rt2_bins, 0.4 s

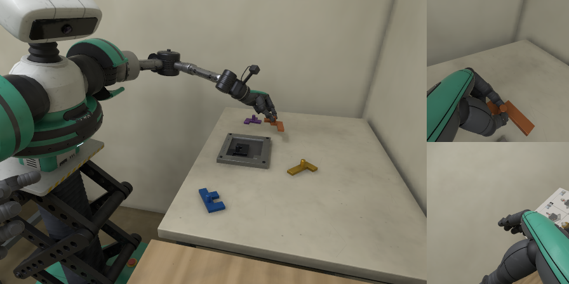R 383 -406 295, 73 67 16, 57 -72 40, 96, tips 15 -12 123, 21 106 124, 4 106 125, -13 107 122, -28 104 102. L 633 362 84, 64 -21 -74, -31 -95 0, 3, tips 15 -32 124, 16 -55 126, 7 -45 63, -10 -43 56, -22 -42 51. Base. Camera 640 -580 475, -21 85 -48, 97 24 0

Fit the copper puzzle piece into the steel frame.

0 128 128 128 128 128 128 0 128 128 128 128 128 128 128 128 128 128 128 128 128 128 128 120 107 128 127 127 70 254 128 128 128 128 128 128 128 128 128 128 128 128 128 128 128 128 128 128
